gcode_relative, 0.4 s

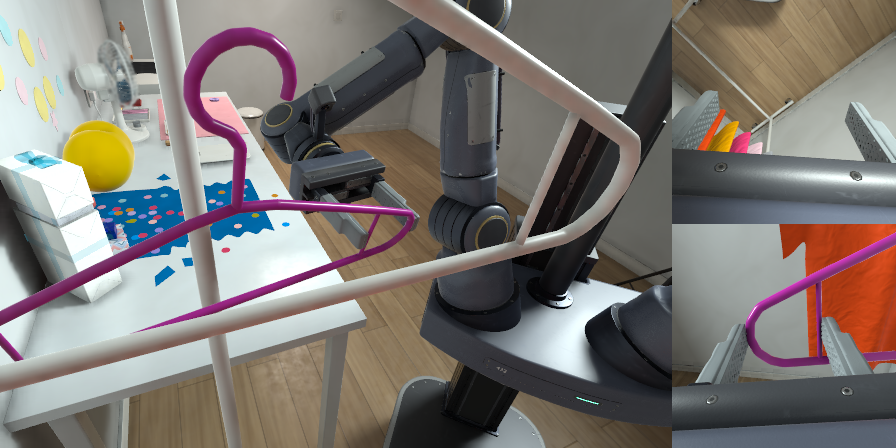R 338 -301 444, 56 82 -14, 83 -56 2, 63. L 317 201 552, 0 0 -100, 0 100 0, 110. Camera 674 -239 667, -78 -28 -55, -37 92 7

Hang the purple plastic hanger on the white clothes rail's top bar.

T1 G91 G1 X60.2 Y0.5 Z72.8 A7.8 B-5.1 C-5.7 S53.2
